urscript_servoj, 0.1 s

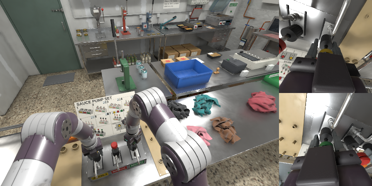R joints -14 28 37 93 0 23 161, 418 -101 952, -1 0 -100, -54 84 0, 47. L joints -11 21 48 87 0 24 -161, 415 118 951, 0 0 -100, -14 99 0, 47. Torso joints 812. Base. Camera 24 -24 1698, 73 -21 -65, -28 -96 0
servoj([-0.2410, 0.4874, 0.6377, 1.6237, 0.0011, 0.3982, 2.8139]) # right
rq_move(127) # right
servoj([-0.1998, 0.3711, 0.8311, 1.5179, -0.0013, 0.4222, -2.8029]) # left
rq_move(127) # left
set_torso([0.812])
set_base([0.000, 0.000, 0.0000])

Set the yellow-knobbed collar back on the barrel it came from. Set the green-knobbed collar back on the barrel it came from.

servoj([-0.2417, 0.4863, 0.6299, 1.6336, -0.0002, 0.3968, 2.7988]) # right
rq_move(105) # right
servoj([-0.1982, 0.3557, 0.8453, 1.5177, 0.0042, 0.4170, -2.7955]) # left
rq_move(103) # left
set_torso([0.811])
set_base([0.000, 0.000, 0.0003])
